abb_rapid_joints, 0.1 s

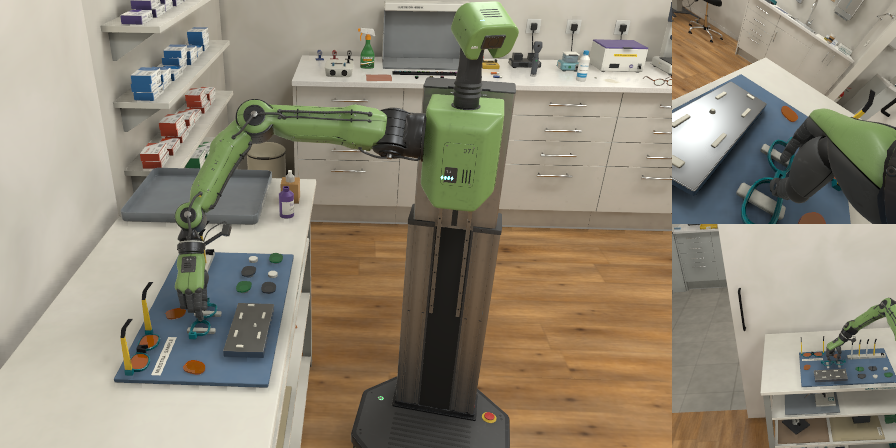R joints -51 103 74 28 96, 434 -550 51, 0 9 -100, 98 22 1, 14, tips 15 26 124, 15 67 125, 6 44 75, -10 40 66. Torso joints 721. Base. Camera 1526 35 915, -86 -21 -46, -24 97 1
MoveAbsJ [-50.7,103.4,73.9,28.0,96.5], vmax, fine, tool0;
g_MoveTo 14.0;
Set_thumb [14.8,26.4,124.1];
Set_index [15.1,66.8,125.1];
Set_middle [6.1,43.9,74.7];
Set_ring [-9.8,40.3,66.3];
Set_torso [721.0];
Set_base [0.0,0.0,0.0];

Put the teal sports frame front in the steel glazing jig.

MoveAbsJ [-51.1,103.4,74.7,25.9,96.3], vmax, fine, tool0;
g_MoveTo 14.2;
Set_thumb [14.6,26.6,124.9];
Set_index [14.4,66.8,125.1];
Set_middle [6.8,43.7,74.2];
Set_ring [-9.8,40.3,66.8];
